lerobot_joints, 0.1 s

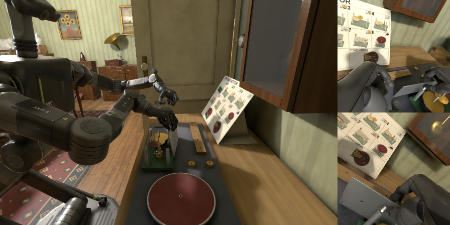R joints 75 10 -84 100 8 -95 87, 557 43 106, 39 -3 -92, 92 -9 39, 0, tips 15 40 124, 22 52 126, 9 52 125, -10 41 58, -22 40 53. L joints 46 57 -33 95 105 -52 22, 537 214 160, -14 -81 -57, -99 17 0, 13, tips 17 -27 106, 17 -66 108, 6 -43 75, -10 -40 66, -21 -39 60. Torso joints 203. Base. Camera 568 -627 431, -3 94 -35, 100 2 -3
{"right_j1.pos": 75.3, "right_j2.pos": 9.6, "right_j3.pos": -84.0, "right_j4.pos": 99.5, "right_j5.pos": 7.9, "right_j6.pos": -95.4, "right_j7.pos": 87.2, "right_grip.pos": 0, "right_thumb_x.pos": 15.4, "right_thumb_y.pos": 40.2, "right_thumb_z.pos": 123.5, "right_index_x.pos": 21.8, "right_index_y.pos": 52.2, "right_index_z.pos": 125.5, "right_middle_x.pos": 8.7, "right_middle_y.pos": 52.2, "right_middle_z.pos": 124.6, "right_ring_x.pos": -9.7, "right_ring_y.pos": 40.7, "right_ring_z.pos": 57.7, "right_little_x.pos": -21.5, "right_little_y.pos": 40.5, "right_little_z.pos": 52.6, "left_j1.pos": 46.0, "left_j2.pos": 56.9, "left_j3.pos": -32.9, "left_j4.pos": 95.3, "left_j5.pos": 105.4, "left_j6.pos": -51.7, "left_j7.pos": 21.6, "left_grip.pos": 13, "left_thumb_x.pos": 17.2, "left_thumb_y.pos": -26.9, "left_thumb_z.pos": 106.3, "left_index_x.pos": 17.4, "left_index_y.pos": -66.5, "left_index_z.pos": 107.8, "left_middle_x.pos": 6.2, "left_middle_y.pos": -43.3, "left_middle_z.pos": 74.6, "left_ring_x.pos": -9.8, "left_ring_y.pos": -40.5, "left_ring_z.pos": 66.1, "left_little_x.pos": -21.2, "left_little_y.pos": -39.0, "left_little_z.pos": 59.6, "t1.pos": 202.9, "forward.pos": 0.0, "left.pos": 0.0, "turn_left.pos": 0.0}

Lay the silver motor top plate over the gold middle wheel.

{"right_j1.pos": 75.3, "right_j2.pos": 9.7, "right_j3.pos": -86.5, "right_j4.pos": 100.8, "right_j5.pos": 1.8, "right_j6.pos": -96.0, "right_j7.pos": 89.2, "right_grip.pos": 0, "right_thumb_x.pos": 19.2, "right_thumb_y.pos": 68.3, "right_thumb_z.pos": 109.5, "right_index_x.pos": 20.0, "right_index_y.pos": 37.1, "right_index_z.pos": 117.9, "right_middle_x.pos": 5.3, "right_middle_y.pos": 39.5, "right_middle_z.pos": 117.4, "right_ring_x.pos": -9.7, "right_ring_y.pos": 41.6, "right_ring_z.pos": 56.0, "right_little_x.pos": -21.5, "right_little_y.pos": 41.4, "right_little_z.pos": 50.8, "left_j1.pos": 46.0, "left_j2.pos": 56.9, "left_j3.pos": -32.9, "left_j4.pos": 95.3, "left_j5.pos": 105.4, "left_j6.pos": -51.7, "left_j7.pos": 21.6, "left_grip.pos": 13, "left_thumb_x.pos": 17.2, "left_thumb_y.pos": -26.9, "left_thumb_z.pos": 106.3, "left_index_x.pos": 17.4, "left_index_y.pos": -66.5, "left_index_z.pos": 107.7, "left_middle_x.pos": 5.9, "left_middle_y.pos": -43.4, "left_middle_z.pos": 74.1, "left_ring_x.pos": -9.8, "left_ring_y.pos": -40.7, "left_ring_z.pos": 66.1, "left_little_x.pos": -21.2, "left_little_y.pos": -39.0, "left_little_z.pos": 59.8, "t1.pos": 202.9, "forward.pos": 0.0, "left.pos": 0.1, "turn_left.pos": 0.0}
